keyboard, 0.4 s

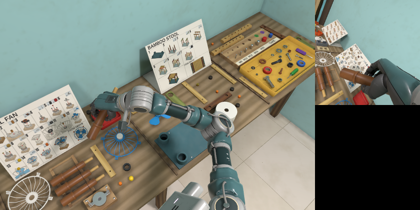R -207 794 552, -31 94 12, -90 -33 28, 24, tips 15 25 124, 21 66 125, 4 64 125, -13 59 121, -28 60 108. Base. Camera 1181, 0 80 61, 100 0 0

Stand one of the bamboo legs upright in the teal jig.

> d69 f11 w29 i13 q11 l1 x15
